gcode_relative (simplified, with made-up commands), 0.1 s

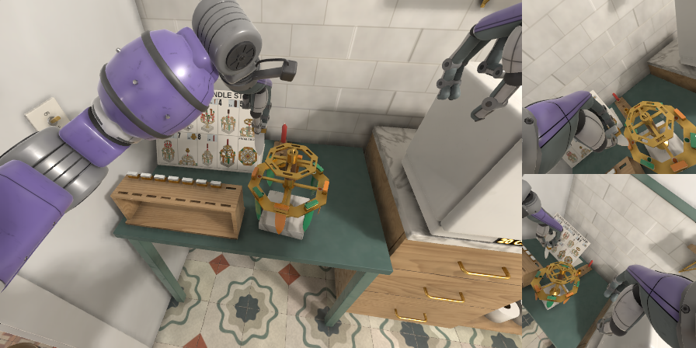R 460 -221 1243, 0 0 -100, 97 25 0, 41, tips 15 19 124, 23 75 125, 7 75 126, -10 40 66. L 547 78 1117, 0 0 -100, -100 9 0, 7, tips 15 -36 124, 23 -58 125, 6 -58 125, -10 -42 56. Base. Camera 123 12 1400, 70 10 -71, 15 -99 0

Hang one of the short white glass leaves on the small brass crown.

T2 G91 G1 X-4.5 Y-17.3 Z-1.0 A0.1 B0.0 C-0.6 S0.0
